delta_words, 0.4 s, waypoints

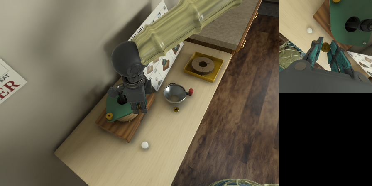R -55 487 282, 0 100 1, 0 -1 100, 25. Camera 675, -9 82 57, 99 12 0

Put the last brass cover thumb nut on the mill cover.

R left 22 down 4 away 97 ccw 40 close 7
